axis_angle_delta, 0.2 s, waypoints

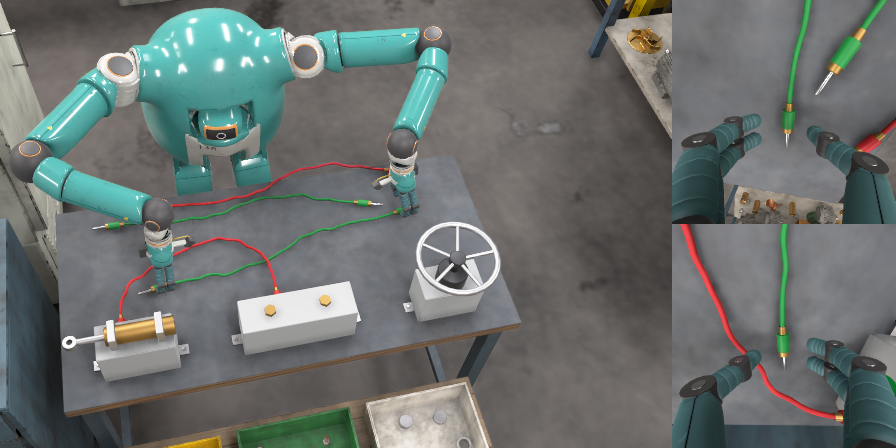R 487 -216 59, 6 -11 -99, 99 16 4, 50, tips 0 -34 146, 12 33 147, -12 33 147. L 395 425 59, 4 12 -99, -99 -14 -5, 50, tips 0 34 145, 12 -33 147, -12 -33 146. Base. Camera 1458 -121 1681, -53 18 -83, 24 97 6

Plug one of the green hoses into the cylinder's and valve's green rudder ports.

right position: -0.1 0.1 -0.9; rotation: 0.79 -0.61 0.00 0.5; gripper: 4.1; thumb: 0.0 0.5 0.0; index: 0.0 -0.5 0.0; middle: 0.0 -0.5 0.0
left position: -0.3 0.0 -1.0; gripper: 4.1; thumb: 0.0 -0.5 0.0; index: 0.0 0.5 0.0; middle: 0.0 0.5 0.0
base: 0.0 0.0 0.0
